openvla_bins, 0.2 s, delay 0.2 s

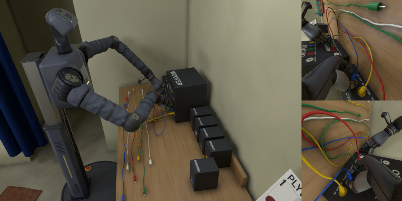R 125 58 1496, 76 53 36, -21 -32 92, 11, tips 15 29 124, 15 67 125, 7 43 69, -10 41 61, -22 40 55. L 101 -66 1739, 74 44 51, -10 -68 72, 12, tips 14 -28 124, 15 -66 125, 6 -43 69, -10 -41 61, -22 -39 55. Base. Camera 915, -7 -85 -53

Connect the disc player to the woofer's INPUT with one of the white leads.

122 122 122 128 129 129 25 128 130 128 128 126 128 128 128 131 128 127 130 128 128 129 123 121 123 127 127 128 24 129 125 128 128 130 128 128 128 131 128 129 130 128 128 129 128 128 128
